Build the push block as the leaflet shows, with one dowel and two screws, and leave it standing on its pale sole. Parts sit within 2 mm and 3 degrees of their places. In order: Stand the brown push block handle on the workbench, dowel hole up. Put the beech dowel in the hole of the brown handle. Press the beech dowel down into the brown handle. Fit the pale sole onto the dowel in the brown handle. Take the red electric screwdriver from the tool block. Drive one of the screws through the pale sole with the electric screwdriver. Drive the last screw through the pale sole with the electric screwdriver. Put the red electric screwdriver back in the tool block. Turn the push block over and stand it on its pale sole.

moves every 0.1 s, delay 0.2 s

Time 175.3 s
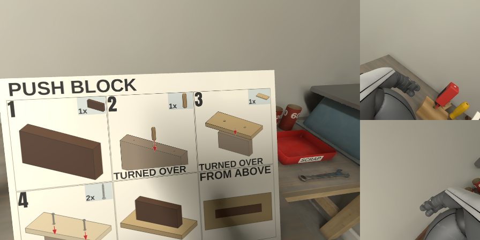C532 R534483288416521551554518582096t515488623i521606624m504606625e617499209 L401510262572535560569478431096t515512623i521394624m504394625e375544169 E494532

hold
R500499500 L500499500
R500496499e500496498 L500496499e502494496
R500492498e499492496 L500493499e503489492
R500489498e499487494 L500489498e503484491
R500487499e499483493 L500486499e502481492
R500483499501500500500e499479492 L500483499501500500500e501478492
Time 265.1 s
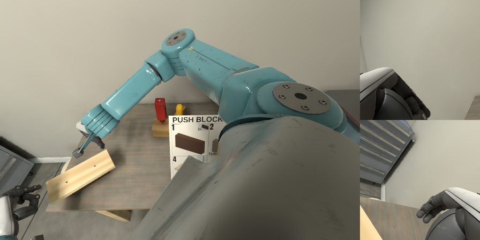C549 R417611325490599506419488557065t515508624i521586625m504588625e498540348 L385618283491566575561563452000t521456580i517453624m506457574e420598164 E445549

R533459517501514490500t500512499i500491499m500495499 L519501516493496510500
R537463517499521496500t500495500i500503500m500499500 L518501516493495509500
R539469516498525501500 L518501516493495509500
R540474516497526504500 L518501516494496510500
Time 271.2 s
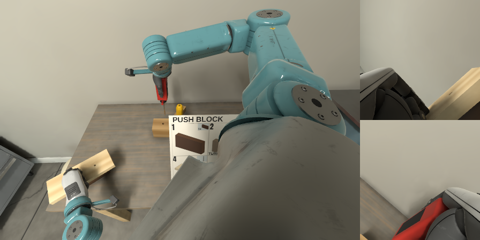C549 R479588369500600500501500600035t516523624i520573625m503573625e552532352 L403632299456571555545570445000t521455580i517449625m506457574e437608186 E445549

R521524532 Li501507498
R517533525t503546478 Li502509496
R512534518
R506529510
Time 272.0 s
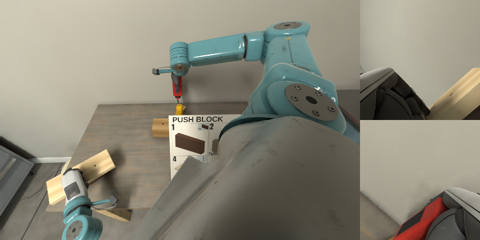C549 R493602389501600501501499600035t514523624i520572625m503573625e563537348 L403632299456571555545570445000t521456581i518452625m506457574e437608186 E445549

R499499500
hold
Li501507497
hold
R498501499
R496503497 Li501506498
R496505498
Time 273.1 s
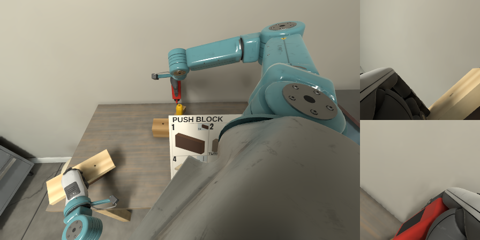C549 R492605388501600501501499600035t514523624i520572625m503573625e561538349 L403632299456571555545570445000t521456581i517453624m506457574e437608186 E445549

R499502500
hold
hold
R500502501 Li501506498
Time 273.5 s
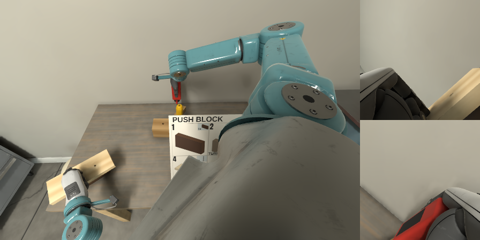C549 R492606388501600501501499600035t514523624i520572625m503573625e561538349 L403632299456571555545570445000t521456581i517453624m506457574e437608187 E445549

hold
hold
R499503501
R499504501
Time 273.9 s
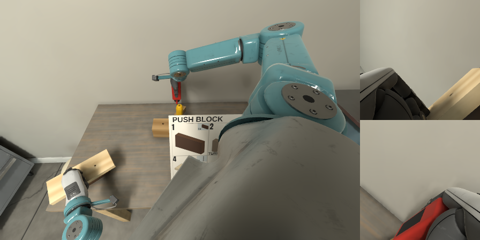C549 R492606388501600501501499600035t514523624i520572625m503573625e561538349 L403632299456571555545570445000t521456581i517452624m506457574e437608187 E445549

hold
Ri500465487m502481493
hold
hold
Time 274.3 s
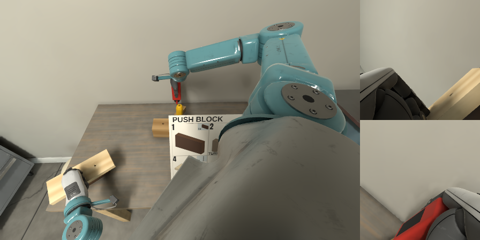C549 R492607388501600501501499600035t514523624i520572625m503573625e561538349 L403632299456571555545570445000t521456581i517452625m506457574e437608187 E445549

R500501500
R500492500
R500481500t508546478i496467486
R499471501
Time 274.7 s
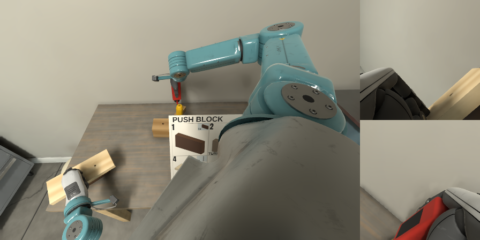C549 R492607388501600501501499600035t512523624i524571625m506574625e561538349 L403632299456571555545570445000t521456581i517452625m506457574e437608187 E445549

R496469499 Li501506497
R481472495500497500500t510547478
R464476490500494500500
R454479486500493500500
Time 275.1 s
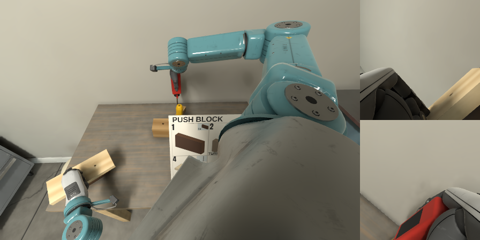C549 R491595387500600501501499600035t512522624i524571625m506574625e563537348 L403632299456571555545570445000t521456581i517452624m506457574e436608186 E445549

R450479484500492500500 Li501506497
R449479483500492500500e458486511
R449480483500492499500e456484508
R449480482500492499500t509547477i496466486m498480492e456485505 Li501505497
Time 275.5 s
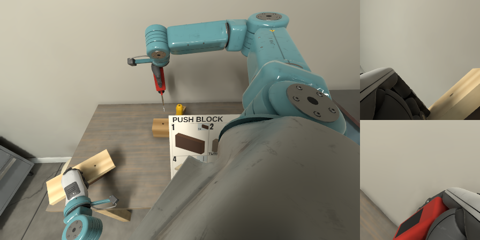C549 R472587381500600501490499599035t514522624i524571625m506573625e550534353 L403632299455571555545570445000t521456581i517453624m506457574e436608186 E445549

R449480481500492500500e456487502 Li501505497
R450481480500492500500e457488499 Li501505497
R451482478500491499500e457488496 Li501504498
R454484472500491499500e460490494
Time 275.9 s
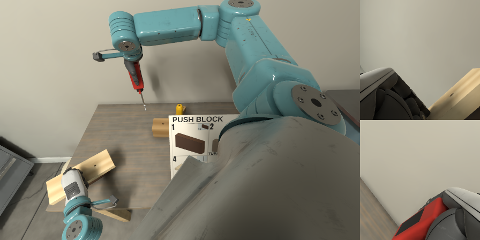C549 R451578373501600501478499598035t516522624i521572625m504572625e531528355 L403632299455571555545570445000t521456581i517454624m506457574e437608186 E445549

R458487466500490500500e463491492 Li500503498
R464493460499490501500e467492491 Li500502498
R469497455499490501500
R474500450500490501500 Li500501499
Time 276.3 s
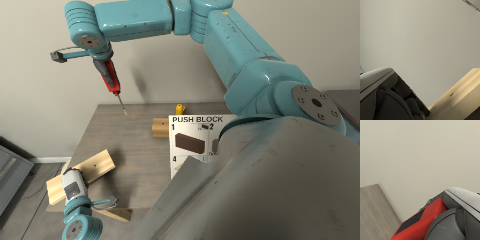C549 R432573360502600501465500594035t518522624i521572625m504572625e514523353 L403632299456571555545570445000t521456581i517453624m506457574e437608187 E445549

R478503448500490501500 Li500501499
R481504448500490501500e474497488 Li500500499
R482504448499490501500e473495486 Li499500499
R483504447499491501500 Li499499500
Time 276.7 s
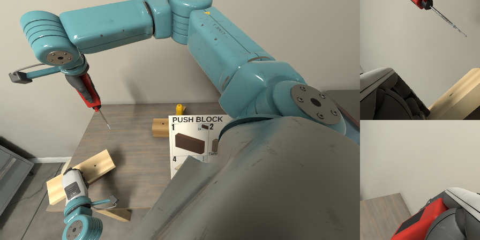C549 R422573339501600501452499588035t518522624i521572625m503572625e501522349 L403632299456571555545570445000t521456581i517453624m506457574e437608187 E445549

R484505447500491501500 Li499499500
R487510451500492500500 Li499499500
R488513459499493500500 Li499499500
R493518476499496500500t504548477m501483493
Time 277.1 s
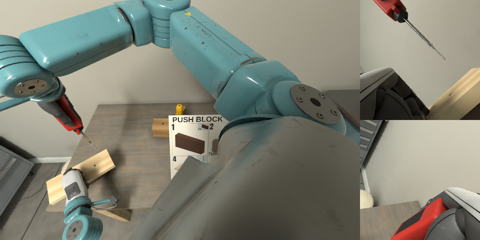C549 R415575317500600501440499580035t518522624i521572625m503572625e489521342 L403632299456571555545570445000t521456581i517451625m506457574e437608186 E445549

R497520491e493508496 Lt501499500
R499514499e498503499 Li499499500
hold
hold
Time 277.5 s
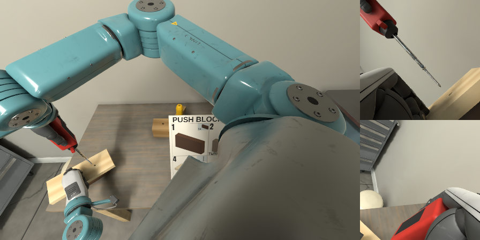C549 R413583307500600501437499577035t517522624i521572625m504572625e482525338 L403632299456571555545570445000t521456580i517450625m506457574e437608186 E445549

hold
R499504503501500500500 Lt500501500
R499508503501500499500
R499510502
R499510501t503547477 Lt499501500
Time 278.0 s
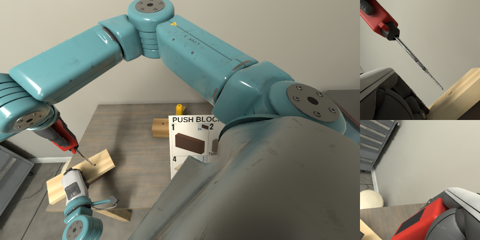C549 R412584308500600501437499577035t517522624i521572625m504572625e482525338 L403633299456571555545570445000t522455580i517449625m506457574e437608186 E445549

R499510501
R499510501
R499508501
R500506500
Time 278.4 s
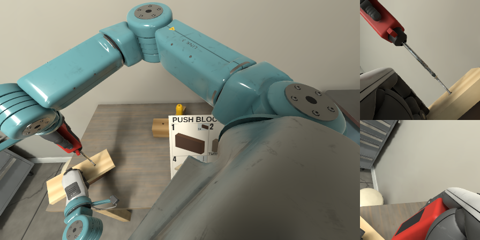C549 R412589308500600501437499577035t516522624i521572625m504572625e481528338 L403633299456571555545570445000t521456580i517449625m506457574e437608186 E445549

R500503500
hold
Lt500501501
hold
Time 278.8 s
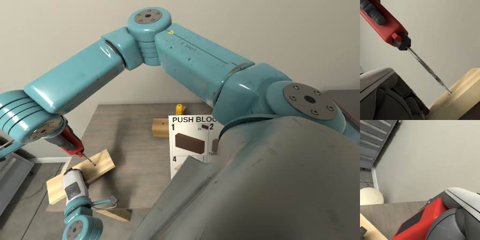C549 R412591308500600501437499577035t516522624i521572625m504572625e481529338 L403633299456571555545570445000t521456580i517449625m506457574e437608186 E445549

hold
R499502501
R499505501
R499507501
R500510501
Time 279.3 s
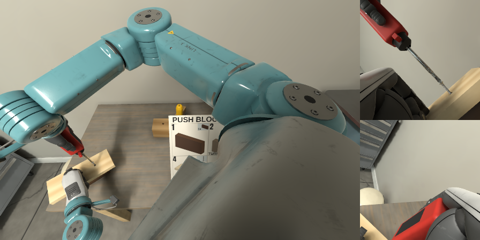C549 R412591308500600501437499577035t516522624i521571625m504572625e481529338 L403633299456571555545570445000t521456580i517449625m506457574e437608187 E445549

R500513501
R501515502 Lt501500500
R501517502
R501518502 Li499499500
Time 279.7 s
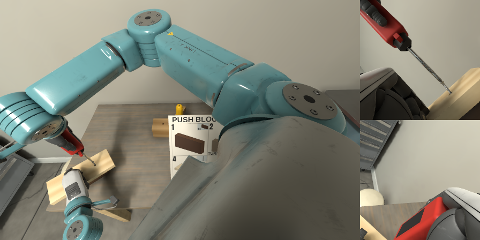C549 R411592309499600502436498577035t513522624i521571625m504573625e481530338 L403633299456571555545570445000t521456581i517450625m506457574e436608187 E445549

R502518502501500498500
R502518502
R502519502 Lt499500500
hold
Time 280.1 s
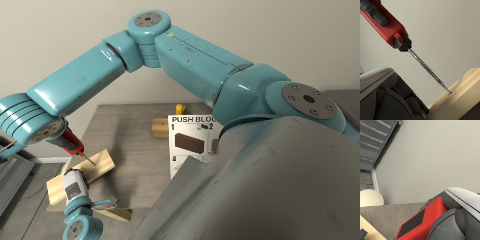C549 R411592309499600502436498577035t511522623i522571625m505573625e480531338 L403633299456571555545570445000t522456581i517449625m506457574e436608187 E445549

R502519503
hold
hold
R502519503
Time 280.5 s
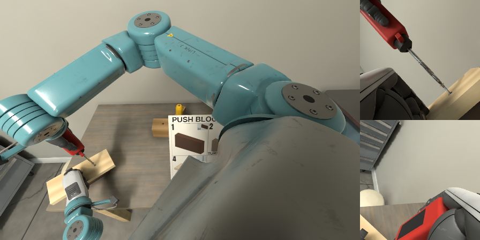C549 R411593309499600502436498577035t509522623i522570625m505574625e480531338 L403633299456571555545570445000t521456580i517449625m506457574e436608187 E445549

hold
R503519503
R503519503
R502519503
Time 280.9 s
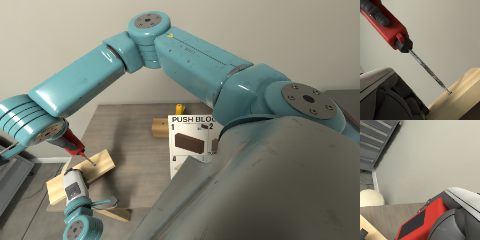C549 R411593309499600502436498577035t509522623i522570625m505574625e480531338 L403633299456571555545570445000t521456580i517449625m506457574e436608187 E445549

R502519502
R503520502
hold
R503519503
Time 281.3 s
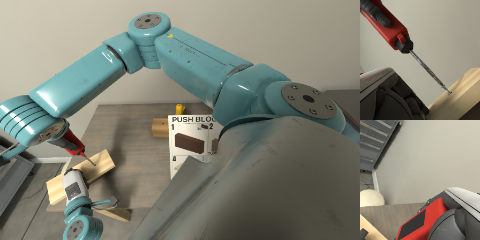C549 R411593309498600502436498577035t508522623i522570625m505574625e480531338 L403633299456571555545570445000t521456580i517449625m506457574e436608187 E445549

R502519503
R502520503
hold
hold
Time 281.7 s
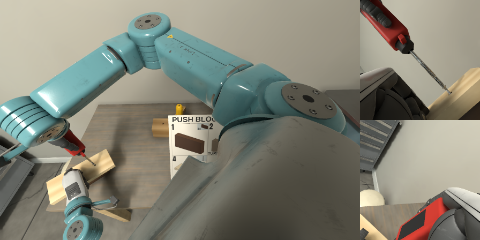C549 R411594309498600502436497576035t507522623i522570625m505574625e480532338 L403633299456571555545570445000t521456580i517449625m506457574e436608187 E445549

R503520503
hold
hold
R503520503
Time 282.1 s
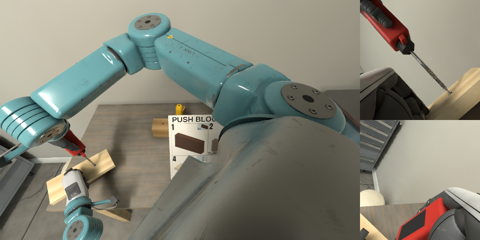C549 R411594309498600502436498576035t507522623i522570625m505574625e480532338 L403633299456571555545570445000t521456580i517449625m506457574e436608187 E445549

hold
R503520503
hold
R503520503
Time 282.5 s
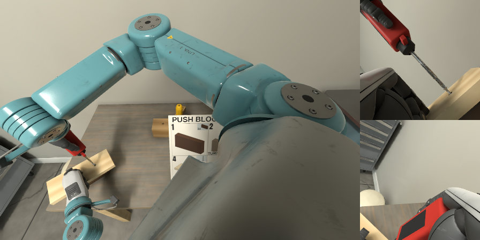C549 R411595309498600502435497576035t507523622i522570625m505574625e480532338 L403633299456571555545570445000t521456580i517449625m506457574e436608187 E445549

hold
R503520503
hold
R503520503
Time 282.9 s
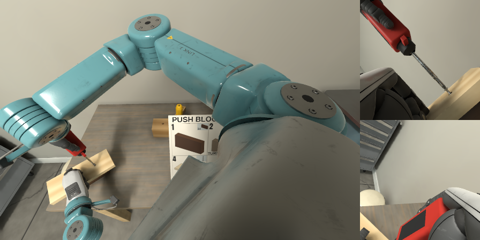C549 R411595309498600502435497576034t506523622i522570625m505574625e480532338 L403633299456571555545570445000t521456580i517449625m506457574e436608187 E445549

hold
R503520503
hold
R504520503
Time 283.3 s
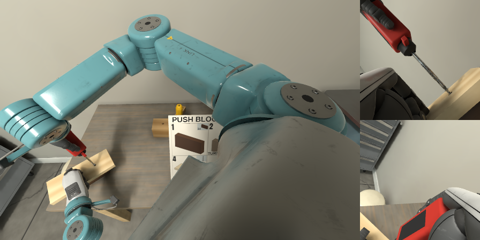C549 R411595309498600502435497576034t506523622i522570625m505575625e480533338 L403633299456571555545570445000t521456580i517449625m506457574e436608187 E445549

hold
R503520503500502497500
R503520503
hold
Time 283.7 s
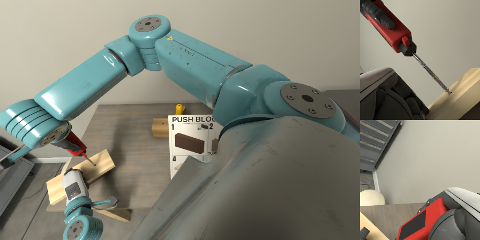C549 R411596309498600502435497576034t506523622i522570625m505575625e480533338 L403633299456571555545570445000t521456580i517449625m506457574e436608187 E445549

R503520502
R503520502
hold
R504520503
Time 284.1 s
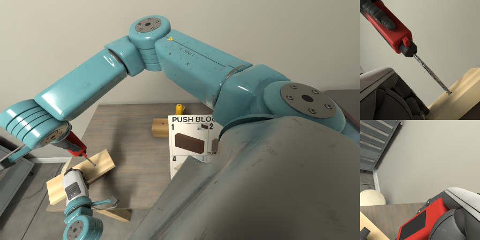C549 R411596309498600501435498576034t505523622i522570625m505575625e480533338 L403633299456571555545570445000t521456580i517449625m506457574e436608187 E445549

hold
R504520503
R503520503
R503520502
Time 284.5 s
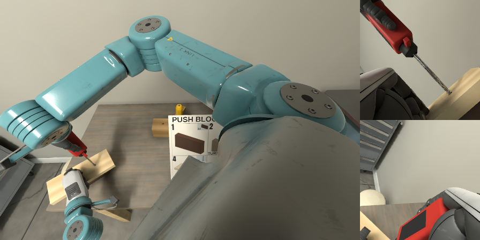C549 R411596309498600502435497576034t505523622i522570625m505575625e481533338 L403633299456571555545570445000t521456580i517449625m506457574e436608187 E445549

R503520502
hold
R504520503 Li500499499
hold
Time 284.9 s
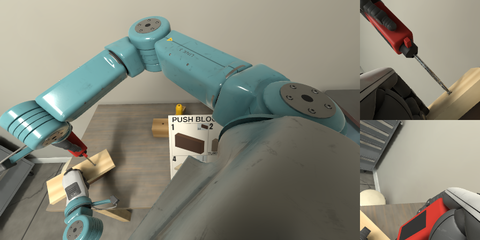C549 R411597309498600502435497576034t505523622i522570625m505575625e480533338 L403633299456571555545570445000t521456580i517449625m506457574e436608187 E445549

R504520502
Li500500499
R503520502 Li500500499
hold
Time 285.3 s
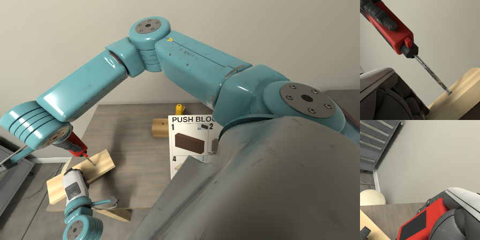C549 R411597309498600502435497576034t504523622i522570625m506575625e481534338 L403633299456571555545570445000t521456580i517449625m506457574e436608187 E445549

R504520503
R504520503
R504520502
R504520502 Li500500499
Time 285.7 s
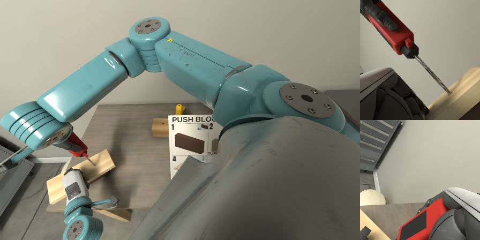C549 R411597309498600502435497576034t504523622i522569625m506575625e480534338 L403633299456571555545570445000t521456580i517449625m506457574e436608187 E445549

Li500500499
R504520502 Li500500499
Li500500499
R503520502 Li500500499
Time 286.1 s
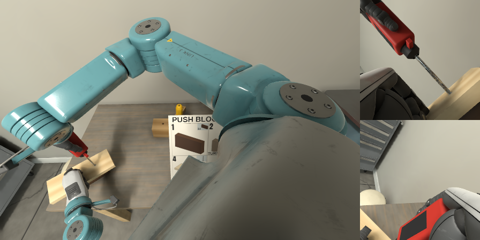C549 R411597309498600502435497576034t503523622i522569625m506575625e481534338 L403633299456571555545570445000t521456580i517449625m506457574e436608187 E445549

Li500500499
Rt519546480i498470487m499480494 Li500500499
Li500501499
R504517502 Li500501499
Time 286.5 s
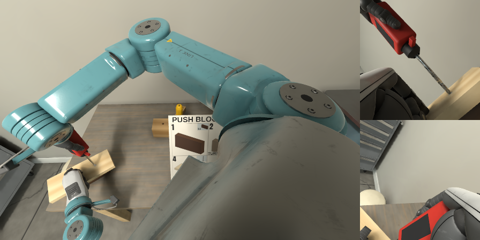C549 R411598309498600502435497576032t498524621i522567624m507575625e480534338 L403633299456571555545570445000t521456580i517449625m506457574e436608187 E445549

R504509502 Li500501499
R504499501 Li500501499
R503491500 Li500501499
R501485500t521548480 Li500501499
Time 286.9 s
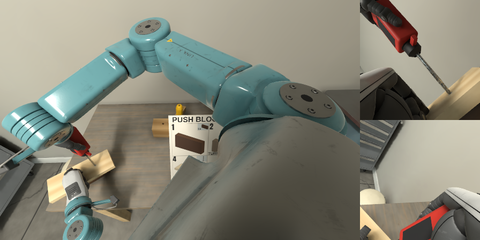C549 R411598309498600502435498576033t495522621i517567624m505574625e481534338 L403633299456571555545570445000t521456580i517449625m506457574e437608187 E445549

R499487499 Li500501499
Rt515549479i504471488m500485495 Li500501499
Li500501499
Rt514549479
